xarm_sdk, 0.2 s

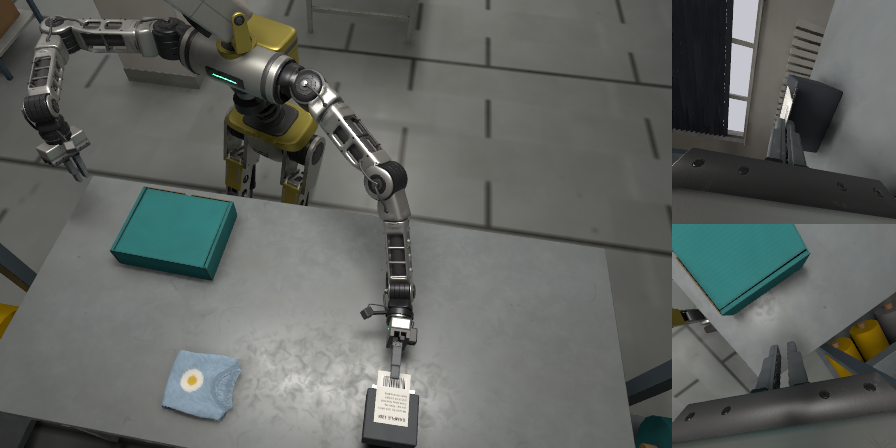R 454 -278 193, 15 17 -97, 99 -8 14, 11. L 507 693 81, 94 34 -6, -6 -3 -100, 0. Base. Camera 837 713 1207, -47 -25 -84, -47 88 0
right.set_servo_cartesian([454.0, -277.8, 192.7, 171.9, -10.0, 87.0])
right.set_gripper_position(84)
left.set_servo_cartesian([507.2, 693.5, 80.9, -93.6, -0.4, -70.1])
left.set_gripper_position(2)
base.move(0.0, 0.0, 0.0)

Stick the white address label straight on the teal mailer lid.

left.set_servo_cartesian([502.1, 692.7, 84.9, -93.5, -0.3, -70.1])
left.set_gripper_position(27)
base.move(0.1, 0.1, 0.0)
